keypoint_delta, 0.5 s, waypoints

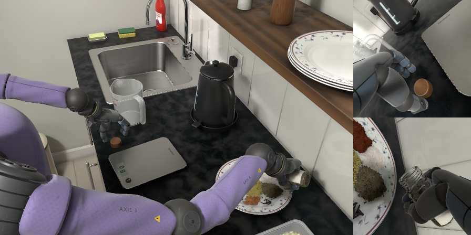R 321 743 652, 41 88 -23, 63 -9 77, 0, tips 17 30 103, 26 38 103, 7 38 104. L -225 764 907, -1 100 0, -82 -1 -57, 57, tips 17 -4 106, 26 -77 107, 7 -77 107. Camera 810, -1 61 80, 100 1 0

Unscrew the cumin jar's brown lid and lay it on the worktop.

R484505513530475474530475474t502514495i500490495m500496499 L457411499497501496504501502t500500500i500500500m500500500
